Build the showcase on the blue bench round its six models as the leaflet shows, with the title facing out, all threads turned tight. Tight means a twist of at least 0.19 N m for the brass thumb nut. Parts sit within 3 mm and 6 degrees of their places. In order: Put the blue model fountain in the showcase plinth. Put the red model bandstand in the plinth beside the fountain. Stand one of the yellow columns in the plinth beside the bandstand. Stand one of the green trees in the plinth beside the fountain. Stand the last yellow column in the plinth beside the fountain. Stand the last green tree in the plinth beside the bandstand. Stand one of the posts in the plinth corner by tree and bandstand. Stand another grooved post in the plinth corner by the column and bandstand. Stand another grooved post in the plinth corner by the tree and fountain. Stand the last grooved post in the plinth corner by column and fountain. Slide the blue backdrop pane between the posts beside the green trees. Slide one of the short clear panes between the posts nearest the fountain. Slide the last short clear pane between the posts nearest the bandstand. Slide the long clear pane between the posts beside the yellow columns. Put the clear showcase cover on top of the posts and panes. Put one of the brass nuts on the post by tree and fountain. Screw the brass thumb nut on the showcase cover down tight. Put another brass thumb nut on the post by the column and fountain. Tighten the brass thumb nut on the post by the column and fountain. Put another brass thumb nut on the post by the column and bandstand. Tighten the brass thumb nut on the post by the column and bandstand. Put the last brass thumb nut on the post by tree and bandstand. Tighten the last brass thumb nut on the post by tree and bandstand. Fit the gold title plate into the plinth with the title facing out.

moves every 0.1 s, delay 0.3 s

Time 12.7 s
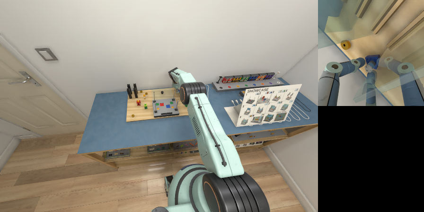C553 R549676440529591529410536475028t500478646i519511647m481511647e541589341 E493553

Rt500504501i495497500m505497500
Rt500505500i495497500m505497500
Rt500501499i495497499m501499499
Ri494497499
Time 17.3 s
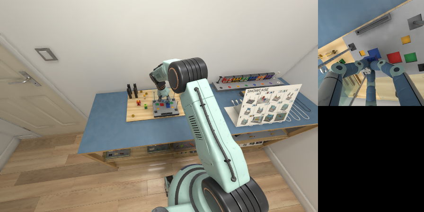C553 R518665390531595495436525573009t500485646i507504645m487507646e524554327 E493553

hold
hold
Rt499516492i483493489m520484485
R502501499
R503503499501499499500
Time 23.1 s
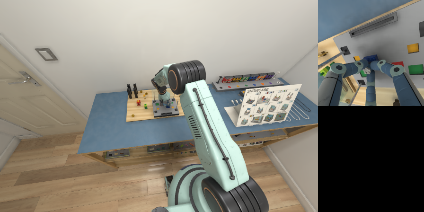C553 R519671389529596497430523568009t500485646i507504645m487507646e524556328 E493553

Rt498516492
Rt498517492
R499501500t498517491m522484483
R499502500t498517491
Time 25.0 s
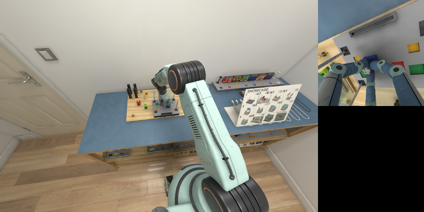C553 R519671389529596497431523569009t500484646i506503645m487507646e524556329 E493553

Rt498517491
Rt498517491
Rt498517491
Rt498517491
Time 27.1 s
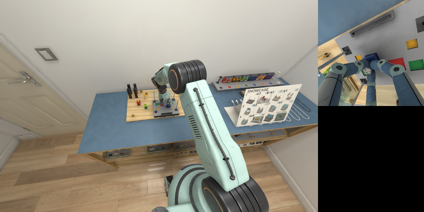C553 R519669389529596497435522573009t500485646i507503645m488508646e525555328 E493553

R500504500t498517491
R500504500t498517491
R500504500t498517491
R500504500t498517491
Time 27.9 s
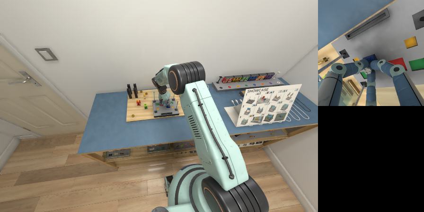C553 R519671390528596496439521577009t500485646i507503645m488507646e525557329 E493553

Rt498517491i488498494
Rt498517491m519481484
Rt498517491
Rt498517491
Rt499511495i492498497m514489491
Rt500503499i498500499m503497498
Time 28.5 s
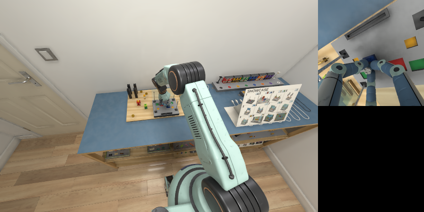C553 R519671390528596496439521577009t500485646i507503645m488507646e525557329 E493553

Rt500498500i501501500m499501500
Rt500496500i503502500m497501500
Ri503502500m497501500
hold
Ri505503500m499500500
Ri506504500m499500500
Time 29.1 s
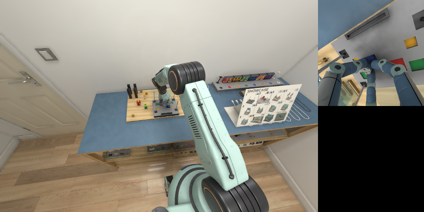C553 R519671390528596496439521577016t500481646i509505646m485509646e525557329 E493553

Ri506504501
Rm499501500
hold
hold
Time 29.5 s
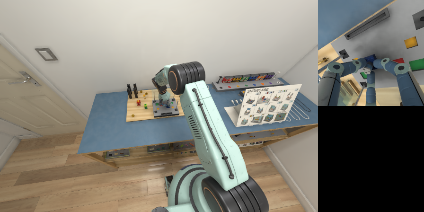C553 R519671390528596496439521577021t500481646i515508646m484509646e525557329 E493553

R500489500t500491500i508505500m492504500
R500476500t500486500i512507500m488506500
R500464500501501500500
R500457501501504501500m494504500
R500449503503510502500
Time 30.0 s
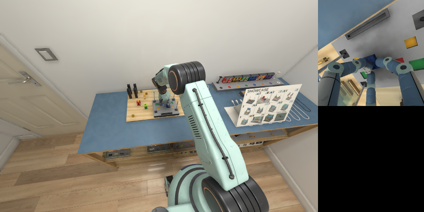C553 R519668390528596496439521577031t500476646i520511647m480512646e525554327 E493553

R500449505504517503500
R500459507506523505500
R500474509507528506500
R500486510507530506500
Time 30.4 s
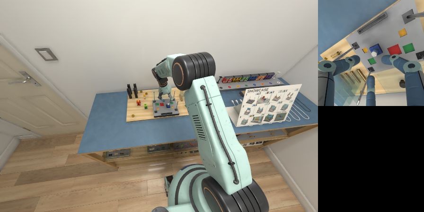C553 R519648390525597497447517583050t500467646i528516647m472516646e528543322 E493553

R500494509506531506500
R500498509505531507500
R500499509504530507500
R501500508503527506500
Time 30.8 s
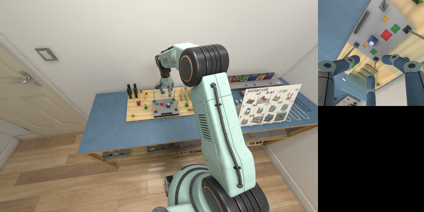C553 R518638394515599498485505599050t500467646i529516647m472517646e532540321 E493553

R501501507503524506500
R500501505502518505500
R500500503501513503500
R500500502500507502500
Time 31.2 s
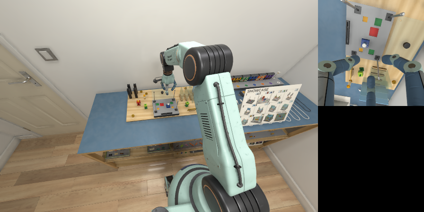C553 R518638398505600499529500596050t500467646i529516647m472517646e535540322 E493553

hold
R500500500500500500500
hold
hold
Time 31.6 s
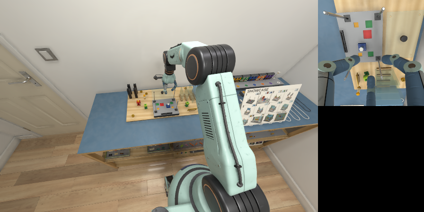C553 R518638399500600499544501590050t500467646i529516647m472517646e536540322 E493553

B500503500
B500507500
B501512500
B501517500
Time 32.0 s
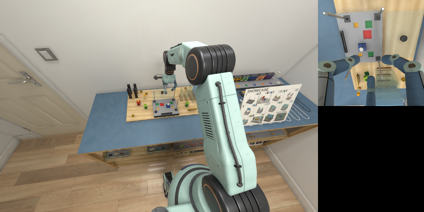C553 R518638399500600500544500590050t500467646i529516647m472517646e535540322 E493553

B501521500
B501525500
B501529500
B501531500
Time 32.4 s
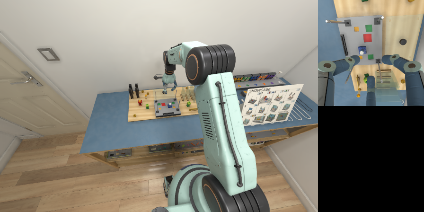C553 R518638399500600500544500590050t500467646i529516647m472517646e535540322 E493553

B502534500
B502535500
B502536500
B501537500
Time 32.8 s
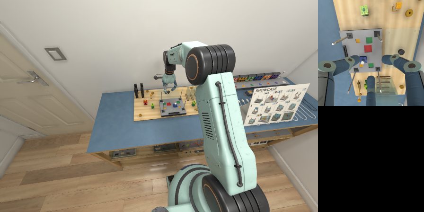C553 R518638399500600500544500590050t500467646i529516647m472517646e534540322 E493553

B501536500
B501536500
B502534500
B502531500
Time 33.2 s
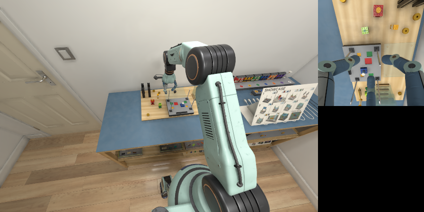C553 R518638399500600500544500590050t500467646i529516647m472517646e534540322 E493553

B501528500
B501525500
R501500500 B501521500
B501517500
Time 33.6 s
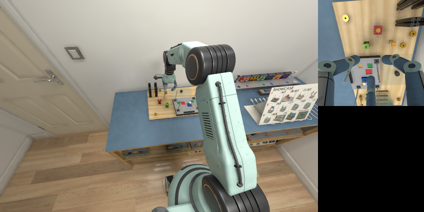C553 R518638399500600500544500590050t500467646i529516647m472517646e535540322 E493553

B501512500
B500507500
hold
hold
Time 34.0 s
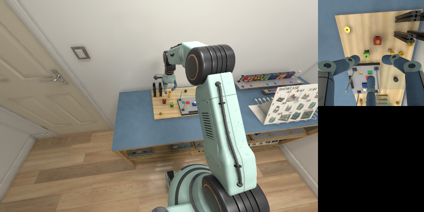C553 R518638399500600500544500590050t500467646i529516647m472517646e536540322 E493553

hold
hold
hold
hold
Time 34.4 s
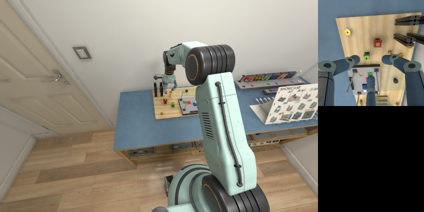C553 R518638399500600500544500590050t500467646i529516647m472517646e536541322 E493553

hold
R495502508
R490507516
R491522515
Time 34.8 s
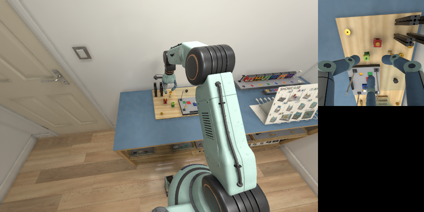C553 R518638399500600500544500590050t500467646i529516647m472517646e536541322 E493553

R495535509
R497538504
R499536502
R499529501
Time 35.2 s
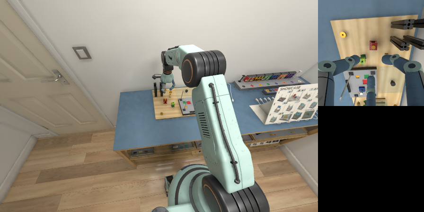C553 R515644404500600499544501590050t500467646i529516647m472517646e534550328 E493553

R500521500
R500511500
R500503500
hold
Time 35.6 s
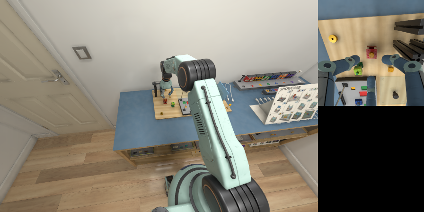C553 R514659405500600499544501590050t500467646i529516647m472517646e533557331 E493553

hold
R500508500
R500517500
R500525500
R500528500501501500500
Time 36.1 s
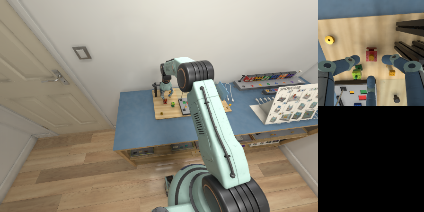C553 R514661405500600500544500590050t500467646i529516647m472517646e532558332 E493553

R501528500
R500526500
R500521500
R500515500
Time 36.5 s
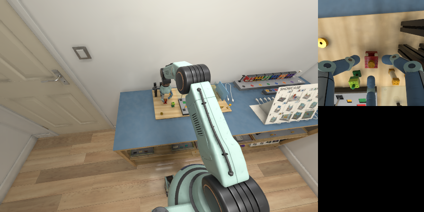C553 R514672405500600500545500589050t500467646i529516647m472517646e532564334 E493553

R500508500
R500502500
hold
hold
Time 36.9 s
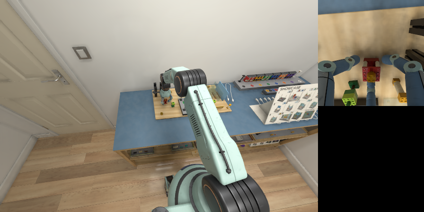C553 R514680405500600500545500589050t500467646i529516647m472517646e531569336 E493553

Rt500505500i495497500m505497500
Rt500511500i491495500m509495500
Rt500503501i499499500m501499500
Rt500504499i493496498m506496498
Rt500507497i488493495m511493495
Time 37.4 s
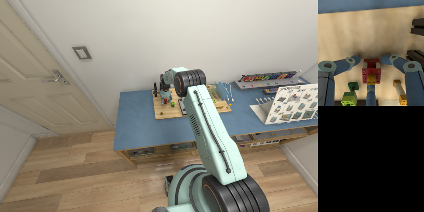C553 R514680405500600500545500589042t500471646i525514647m475514646e531569336 E493553

Rt500510496i486492494m514492494
Rt500510497i488493495m512494496
hold
Ri488493495
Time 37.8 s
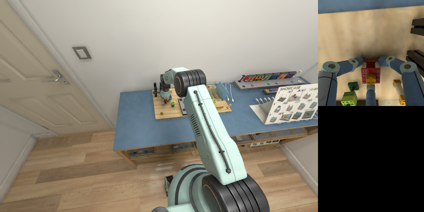C553 R514680405500600500545500589034t500474646i521512646m479511645e531569336 E493553

Rm512494495
Ri487492495m512493495
R500498500t500510496i487492494
R500488500m513493494
R501475500t500511496i486491494
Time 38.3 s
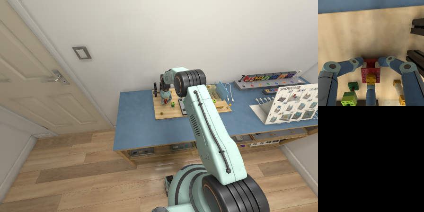C553 R514680405500600500545500589033t500475646i521512646m479512646e531569336 E493553

R503462500
R505453499i486491493m514492494
R510448499i485490493
R517446499499499500500t500512495i484490492m515492493
